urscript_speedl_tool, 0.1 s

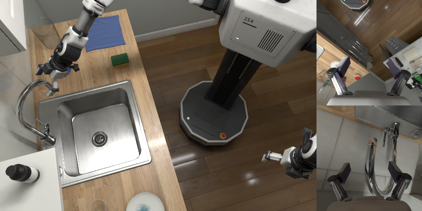R -480 866 465, -69 66 -31, 53 16 -83, 96. L 406 794 118, 0 100 0, 87 0 -49, 96. Camera 1136, 0 92 39, 100 0 0

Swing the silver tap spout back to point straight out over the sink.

speedl(in_tool([0.004, -0.005, -0.001, 0.03, -0.01, 0.03]), a=5) # right
rq_move(106) # right
speedl(in_tool([0.000, 0.000, 0.000, 0.00, 0.00, 0.00]), a=5) # left
rq_move(0) # left
